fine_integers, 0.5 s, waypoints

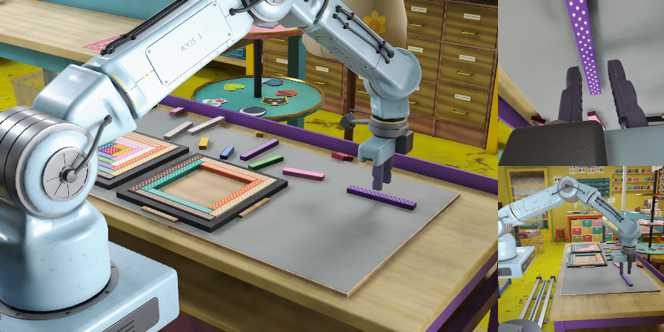R 689 -155 770, 0 0 -100, -100 -5 0, 25. Base. Camera -446 -706 1352, 73 55 -41, 60 -80 -1
68900,-15492,77041,22715,-21666,55,2518,0,0,0

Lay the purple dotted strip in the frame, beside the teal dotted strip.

69129,-15294,74606,22712,-21669,59,2518,0,-2,0
